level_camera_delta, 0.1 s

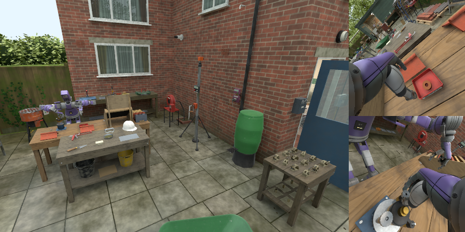R -2086 1120 2952, 0 100 0, 70 0 71, 18, tips 14 31 124, 24 64 125, 5 64 125, -10 43 55. L -1780 1095 3089, 9 100 1, -43 3 90, 49, tips 15 -3 124, 15 -90 125, 6 -44 74, -10 -40 66. Base. Camera 2097, 0 34 94, 100 -1 0

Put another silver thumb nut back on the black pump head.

R500500500500555499485t502514496i498494498m500494498r500499501 L500499500500500500500t500500500i500500500m500500500r500500500 B500500500
